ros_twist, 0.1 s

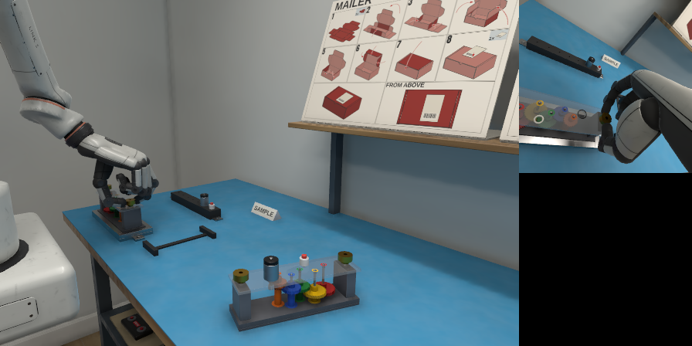R 392 275 75, 6 -2 -100, 94 -35 7, 5, tips 17 47 154, 31 84 157, 9 62 99, -14 58 89, -31 58 80. Base. Camera 93 -605 361, 61 76 -23, 78 -62 -1

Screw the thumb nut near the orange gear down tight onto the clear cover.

twist: {linear: {x: 0.000, y: 0.000, z: 0.000}, angular: {x: 0.00, y: 0.00, z: 0.00}}
gripper: {position: 0.000}
thumb: {thumb_x: 0.010, thumb_y: 0.003, thumb_z: 0.001}
index: {index_x: -0.010, index_y: 0.000, index_z: 0.005}
middle: {middle_x: 0.000, middle_y: 0.000, middle_z: 0.000}
ring: {ring_x: 0.000, ring_y: 0.000, ring_z: 0.000}
little: {little_x: 0.000, little_y: 0.000, little_z: 0.000}
cmd_vel: {linear: {x: 0.000, y: 0.000}, angular: {z: 0.00}}
